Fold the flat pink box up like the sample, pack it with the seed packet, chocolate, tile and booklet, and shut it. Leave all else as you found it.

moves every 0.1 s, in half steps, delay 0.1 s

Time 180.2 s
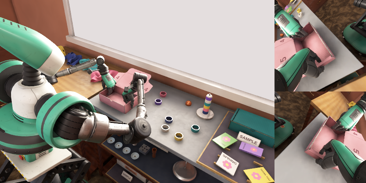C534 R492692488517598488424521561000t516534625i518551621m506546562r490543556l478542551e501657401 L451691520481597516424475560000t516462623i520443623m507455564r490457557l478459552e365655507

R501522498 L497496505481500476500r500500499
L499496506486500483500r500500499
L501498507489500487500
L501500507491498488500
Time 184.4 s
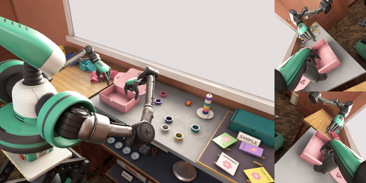C534 R495666484492599507423489563041t515509624i515585625m506544575r491540565l479539559e505655394 L447667523509599494421511561041t515491625i515415626m506456575r490460566l478461559e357652509

R515436481501520503500 L408428522496474491500
R507458488498528499500 L391448519497464494500t500505500
R502470492495532497500 L386458517497458494500
R499480493495530497500 L395468512497460496500
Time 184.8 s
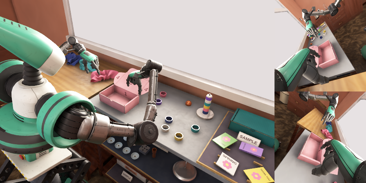C534 R497656481493599508436490576054t515499624i515594625m506544575r491540566l479539559e508652391 L426654528517598494410518540055t515501625i515406626m506456575r490460566l478461559e334648505

R499482493495526497500 L406472509497464496500
R501484494497524498500 L415474508499468497500
R501484494497524498500 L420476508499470497500e425482449
R498486495497524498500 L423478507499472497500
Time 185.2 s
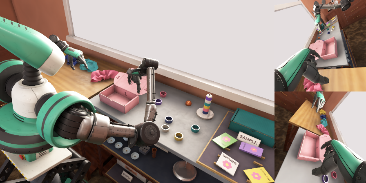C534 R497652480496600506451493587055t514499624i515594625m506544575r491540566l479539559e509651388 L408648530521598499404521517055t515501625i515406626m506456575r490460566l478461559e313641496

R500484496495524497500 L415478510497468496500
R501482494495528497500 L398472514497462496500
R499478493495532497500 L384470516497456496500
R499476493493534496500 L379468513497454496500
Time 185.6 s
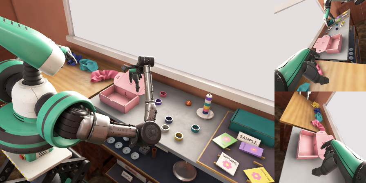C534 R498648479499600503469497595055t515499624i515594625m506544575r491540566l479539559e510649387 L389642532524597504403525492055t515501625i515406626m506456575r490460566l478461559e309654484

R499480493495528497500 L396474511497460498500
R500488496497516498500 L441486508
L480498503497494501500
L499502502
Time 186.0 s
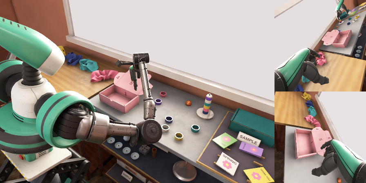C534 R498645478500600500482500598055t515499624i515594625m506544575r491540566l479539559e511647388 L375638534525597507407526474055t515501625i515406626m506456575r490460566l478461559e309659479

hold
hold
hold
R497500498 L499498497
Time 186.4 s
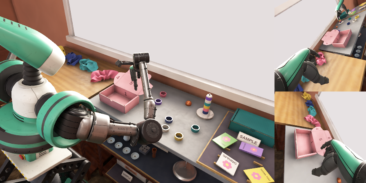C534 R498645478500600500482500598055t515499624i515594625m506544575r491540566l479539559e511647388 L375638534525597506407526474055t515501625i515406626m506456575r490460566l478461559e309659480

R497500496 L499498497
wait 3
Ri501501500
Rt500498500i502503500m500500508
Rt501494500i505507500m499507528
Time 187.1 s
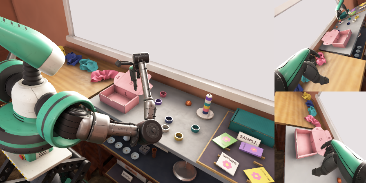C534 R497645477500600500482500598055t514499624i515594625m506544575r491540566l479539559e511647387 L375638533525597506407526474055t515501625i515406626m506456575r490460566l478461559e309659480

Rt501491499i506509499m499534545
Rt500491499i507509499m500557541
Rt500494499i502505499m501555522
Ri502502499m501530504
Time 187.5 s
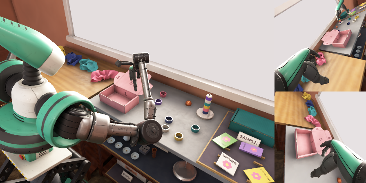C534 R497645477500600500482500598091t515489623i522605624m506585625r491540566l479539559e511647387 L375638533525597506407526474055t515501625i515406626m506456575r490460566l478461559e309659480

Ri501500500m501513499
hold
hold
hold
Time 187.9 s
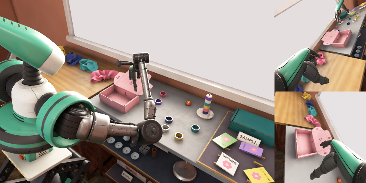C534 R497645477500600500482500598096t515488623i524606624m507607625r491540566l479539559e511647387 L375638533525597506407526474055t515501625i515406626m506456575r490460566l478461559e309659480

hold
B501495500
B504484500
B509469500
B513456500
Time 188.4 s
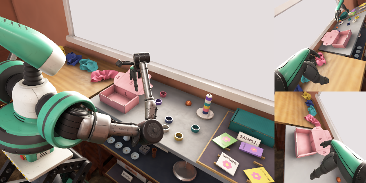C534 R501645475501600500482501598096t515488623i524606624m507607625r491540566l479539559e517647385 L379639532526596506407526474055t515501625i515406626m506456575r490460566l478461559e315659477

B515447500
B517441500
R499498497 B518439501
B517440501
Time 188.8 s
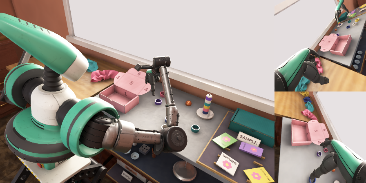C534 R526645465500600500482500598096t515488623i524606624m507607625r491540566l479539559e539647375 L403638521525597506407526474055t515501625i515406626m506456575r490460566l478461559e337659467

B515445500
B513452500
L496500500 B511463500
B507476500
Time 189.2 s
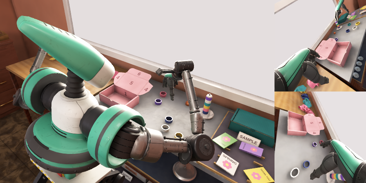C534 R546645456500600500482500598096t515488623i524606624m507607625r491540566l479539559e558647367 L423638512524597507407525474055t515501625i515406626m506456575r490460566l478461559e356659459

B503489500
hold
hold
hold
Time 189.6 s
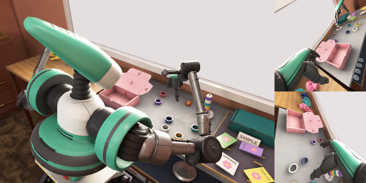C534 R547645456500600500482500598096t515488623i524606624m507607625r491540566l479539559e561647366 L424638512525597506407526474055t515501625i515406626m506456575r490460566l478461559e359659458

hold
hold
hold
hold
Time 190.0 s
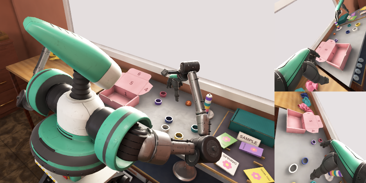C534 R547645456500600500482500598096t515488623i524606624m507607625r491540566l479539559e561647366 L425638512525597506407525474055t515501625i515406626m506456575r490460566l478461559e359659458

hold
hold
hold
hold
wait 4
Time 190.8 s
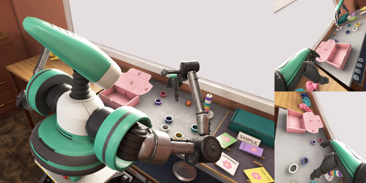C534 R547645456500600500482500598096t515488623i524606624m507607625r491540566l479539559e561647366 L425638512525597506407526474055t515501625i515406626m506456575r490460566l478461559e359659458

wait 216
R544506474500526500500
R588514448500550500500
R611514432500562500500
R611510432500564500500
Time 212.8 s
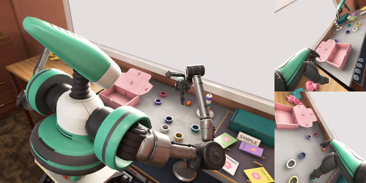C534 R562647447500600500510500600096t515488623i524606624m507607625r491540566l479539559e563647354 L425638512525597506407526474055t515501625i515406626m506456575r490460566l478461559e359659458

R609506435500564500500
R608504437500564500500
R608510437500564500500
R607522436498562499500
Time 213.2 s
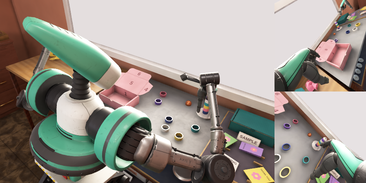C534 R584649434500600501553500585096t515488623i524606624m507607625r491540566l479539559e563644340 L425638512525597506407526474055t515501625i515406626m506456575r490460566l478461559e359659458

R600550439498558499500
R595572445500554500500
R588588448500552500500
R579586453498546499500
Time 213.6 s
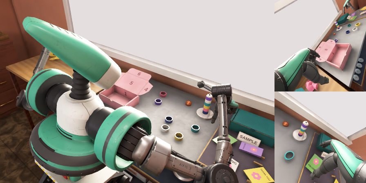C534 R604662422499600501582500558096t515488623i524606624m507607625r491540566l479539559e561644331 L425638512525597506407526474055t515501625i515406626m506456575r490460566l478461559e359659458

R549558470498528499500
R517524489
R503502499501502498500
hold
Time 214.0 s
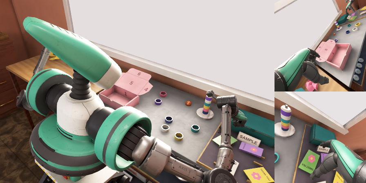C534 R611669418500600500588500547096t515488623i524606624m507607625r491540566l479539559e560645329 L425638512525597506407526474055t515501625i515406626m506456575r490460566l478461559e359659458

hold
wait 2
R499500502
R498500503
hold
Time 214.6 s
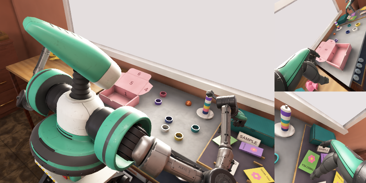C534 R611669418500600500588500547096t515488623i524606624m507607625r491540566l479539559e560646330 L425638512525597506407526474055t515501625i515406626m506456575r490460566l478461559e359659458

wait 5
Rt500498499i500504499m499501500r499500501
Rt499490495i499512494m499507496r499501512l500499504
Rt500483491i498517490m498514492r497520539l499504526
Rt500480487i498519485m498516489r495561547l495534545
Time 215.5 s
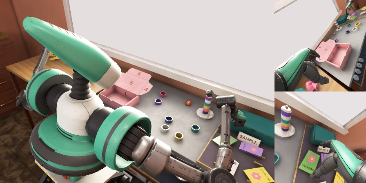C534 R610670418500600501588500547096t515482621i523611622m506610623r490539573l479538562e560646330 L425638512525597506407526474055t515501625i515406626m506456575r490460566l478461559e359659458

Rt499486489i498515488m498516488r497581528l490575528
Rt499493493i499509491m499511490r500567503l490581498
Rt500497495i500504495r502534491l495550484
Rr501515492l500517487
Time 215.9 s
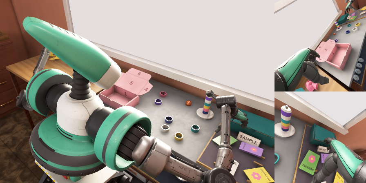C534 R610670418500600500588500547096t514465608i521629609m504629609r487620610l469615594e560646330 L425638512525597506407526474055t515501625i515406626m506456575r490460566l478461559e359659458

R500500500t501502501i500495504m500498502r500503500l503498502
R500510500t500508507i500489509m500492507r500494506l503491508
R502520501t500511510i500488510m500489510r500490509l502489510
R504528500t500510508i500487509m500488509r500488509l501490508
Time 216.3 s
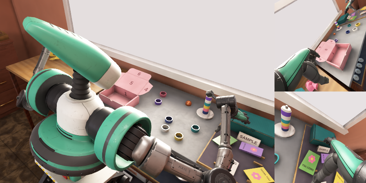C534 R611671418500600500588500547096t515469611i521622614m504625613r487623611l472615594e559646330 L425638512525597506407526474055t515501625i515406626m506456575r490460566l478461559e359659458

R504528500t500508505i500491506m500488508r500489507l500496503
R503528502t500506503i500494504m500494504r500494503l500497502
R503526502t500505502i500496502m500495503r500496502
R503526502t500505503m500497502r500498501
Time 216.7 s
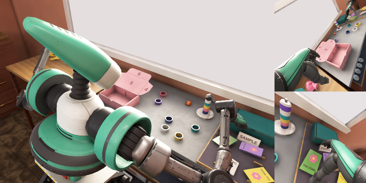C534 R611677419500600501588500547096t515479618i521612621m504613622r487612618l472608599e559648329 L425638512525597506407526474055t515501625i515406626m506456575r490460566l478461559e359659458

R503528502t500501501i500497501m500499500
R502528501t500500499i500496502m500497501
R503528499t500498499i500500501m500499501
R504526500t500502501i500501500m500501500
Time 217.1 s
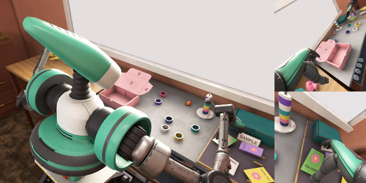C534 R612683419500600500588500547096t515482619i521608623m504610623r487610619l472608600e558650329 L425638512525597506407526474055t515501625i515406626m506456575r490460566l478461559e359659458

R503526502t500506503i500499500m500500499
R502526501t500502502i500500499m500499500e498502499
R500528500t500501501m500499501e499502497
R501526498t500499500i500503499
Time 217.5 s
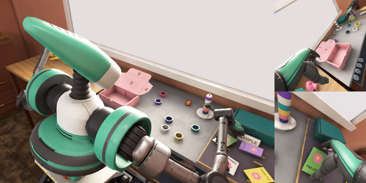C534 R613688419500600500588500547096t515485621i521605624m504610623r487610619l472608600e557650329 L425638512525597506407526474055t515501625i515406626m506456575r490460566l478461559e359659458

R500526500
R500514500i500503498
hold
hold
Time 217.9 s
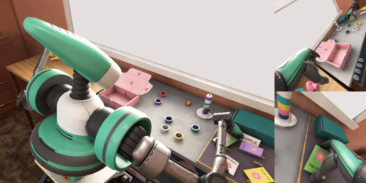C534 R613692419500600501588499547096t515484621i521606624m504610624r487610619l472608600e557651329 L425638512525597506407526474055t515501625i515406626m506456575r490460566l478461559e359659458

R500502500t500503501i500497501m500498501r500499501l500498502
Rt500508503i500493501m500492502r500494502l500494504
Rt500512503i500489501m500488502r500489502l500491505
Rt500507502m500488502r500489501l500491505
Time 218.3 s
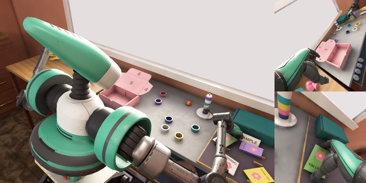C534 R613692419501600501588499547096t515487623i520599626m504608624r487607621l472604602e557651329 L425638512525597506407526474055t515501625i515406626m506456575r490460566l478461559e359659458

Rt500497499i501505499m500489501
Rt500498500i500503500m500499501r500496500
Rt500503501i500498501
Rt500510502i500492501m500498500
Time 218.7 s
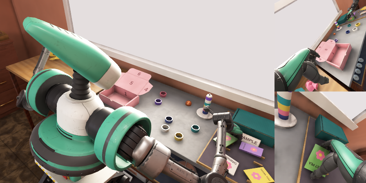C534 R613692419501600501588499547096t515487623i521600626m504601625r488597621l472597606e557651329 L425638512525597506407526474055t515501625i515406626m506456575r490460566l478461559e359659458

Rt500512502m500497500
Rt500513503i500495499m500493500r500498500l500499500
Rt501513504i500494500r500497500l501498501
Rt501513504i500492500m500493501l500497501
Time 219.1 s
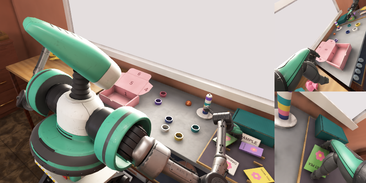C534 R613692419501600501588499547093t515491623i521598626m504600625r488596621l472596607e557651329 L425638512525597506407526474055t515501625i515406626m506456575r490460566l478461559e359659458

Ri500492501m500493501
R498504499
R498490499t500512503i499492501m500497500r500497501
R498468499
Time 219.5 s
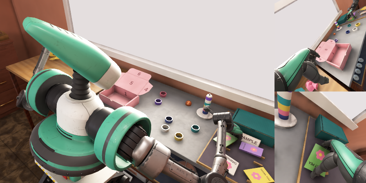C534 R613692419501600501588499547090t515491624i521597626m504596625r488596621l472593608e557651329 L425638512525597506407526474055t515501625i515406626m506456575r490460566l478461559e359659458

R498430503
R489400508500496500500
R466390520500486500500
R444392535500476500500
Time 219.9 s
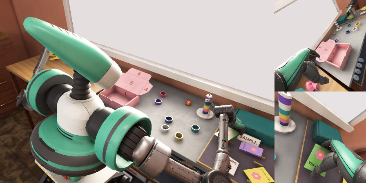C534 R611677420500600501587499549089t515491624i521597625m504594625r487595622l472593608e559647331 L425638512525597506407526474055t515501625i515406626m506456575r490460566l478461559e359659458

R429400545500470500500
R422406550499466502500
R412418556499464502500
R404432561500460500500t499511502i500491501r500499500
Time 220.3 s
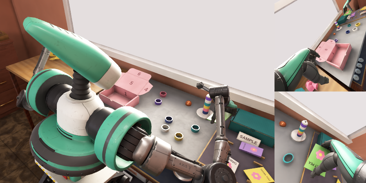C534 R594654431500600500573500569089t515492624i521597625m504594625r487595622l472593608e562646340 L425638512525597506407526474055t515501625i515406626m506456575r490460566l478461559e359659458

R395456565500458500500
R391478568500456500500
R389492568500454500500
R388498570500452500500e493508562
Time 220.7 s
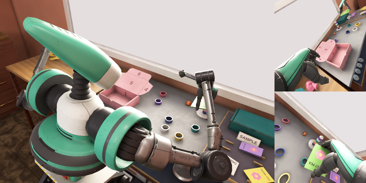C534 R574648443500600500552500586089t514491624i521597625m504594625r487595622l472593608e563647353 L425638512525597506407526474055t515501625i515406626m506456575r490460566l478461559e359659458

R388500570501454503500e491506566
R388500570501454503500
R388500570502454501500
R388498570502454501500
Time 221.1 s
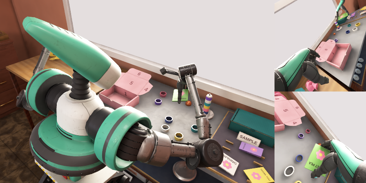C534 R551648458500600500520500598089t514491624i521597625m504594625r487595622l472593608e560648368 L425638512525597506407525474055t515501625i515406626m506456575r490460566l478461559e359659458

R388498570502454501500
R388500570500454500500
R388500570500454500500
R388500570502454501500
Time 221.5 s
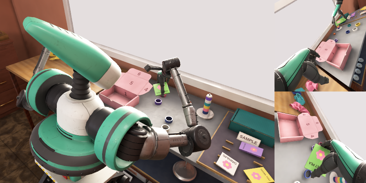C534 R528648473500600499487501599089t514491624i521597625m504594625r487595622l472593608e553647386 L425638512525597506407525474055t515501625i515406626m506456575r490460566l478461559e359659458

R388500570502454501500
R389504568502454501500
R390516567502456501500t501510502
R394534567502456501500
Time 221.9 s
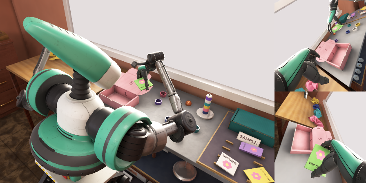C534 R504649487500600499455501589089t514491624i521597625m504594625r487595622l472593608e541644402 L425638512525597506407525474055t515501625i515406626m506456575r490460566l478461559e359659458

R400554564502460501500
R405570559502462501500e443488544
R410580555502462501500e453470540
R418580553502466501500e453458540
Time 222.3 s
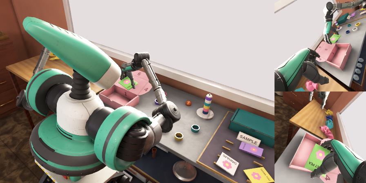C534 R483661500500600499431501572089t515491624i521597625m504594625r487595622l472593608e529640413 L425638512525597506407525474055t515501625i515406626m506456575r490460566l478461559e359659458

R448554535502478501500e465470526
R482522515
hold
hold
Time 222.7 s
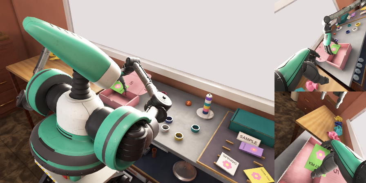C534 R474670506501600500422501562089t515491624i521597625m504594625r487595622l472593608e524636416 L425638512525597506407526474055t515501625i515406626m506456575r490460566l478461559e359659458

hold
R500500500
R500518500e504502497
R500556500e509504496
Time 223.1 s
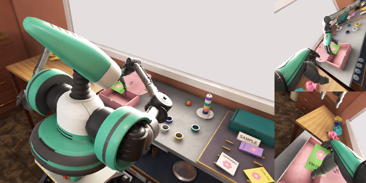C534 R474670506500600500422500563089t515491624i521597625m504594625r487595622l472593608e524637416 L425638512525597506407526474055t515501625i515406626m506456575r490460566l478461559e359659458

R501588498e510504494
R501602498e507506495
R501586498e501506498
R501556498e498508499
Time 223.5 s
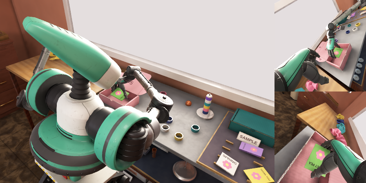C534 R474688506500600500422500563089t515491624i521597625m504594625r487595622l472593608e525638415 L425638512525597506407526474055t515501625i515406626m506456575r490460566l478461559e359659458

R500528500
R498520499
R500518500
hold
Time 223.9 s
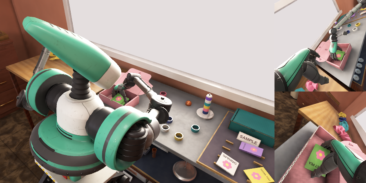C534 R474694506500600501422500563089t515491624i521596625m504594625r487595622l472593608e525639415 L425638512525597506407526474055t515501625i515406626m506456575r490460566l478461559e359659458

hold
hold
R499500502500500500500
hold
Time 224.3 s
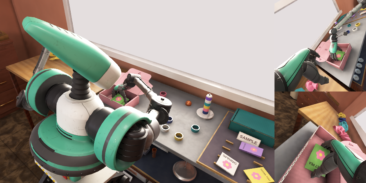C534 R474694506499600501422499563089t515491624i521596625m504593625r487595622l472593608e525640415 L425638511525597506407526474055t515501625i515406626m506456575r490460566l478461559e359659458

hold
hold
R500500500500500500500
hold
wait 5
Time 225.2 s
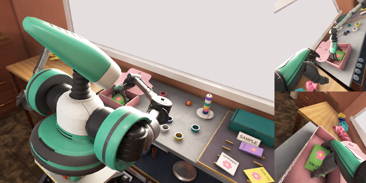C534 R474694506499600501422498562089t515491624i521596625m504594625r487595622l472593608e525640415 L425638512525597506407526474055t515501625i515406626m506456575r490460566l478461559e359659458

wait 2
Rt500507502i500494501
Rt500502500i500499500r500499500
Rt500499500i500501500r500501500l500501500
Rt500499500i500502500m500502500r500502500
Rt500499500i500502500m500503500r500503500l500501500
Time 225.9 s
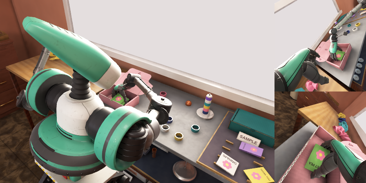C534 R474694506499600501422498563092t515489623i521598625m504594625r487596622l472594607e525640415 L425638512525597506407526474055t515501625i515406626m506456575r490460566l478461559e359659458

Rt500499499i500502500m500504500r500503500l500503499
Rt500495498i500504500m500511500r500510500l500507497
Rt500496498i500506499m500514499r500510500l500508496
Rt500498500i500506499m500514499l501507496
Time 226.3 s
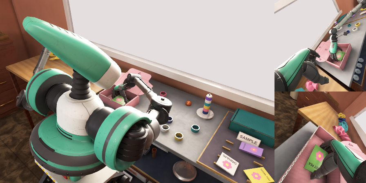C534 R474694506499600501422498563096t515485622i521603625m504604625r487605622l472599605e525640415 L425638512525597506407526474055t515501625i515406626m506456575r490460566l478461559e359659458

Rt501502501m500506500l500506496
Rm500499500
R501502498498500499500l499504498
R501504498m500497500
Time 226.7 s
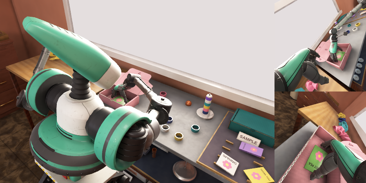C534 R474694506499600501422499563096t515487623i521607624m504608625r487607622l473603603e525640415 L425638512525597506407526474055t515501625i515406626m506456575r490460566l478461559e359659458

R499502497498500499500
R501486498m500498501
R501440498e515456506
R506394497500504500500e529432502
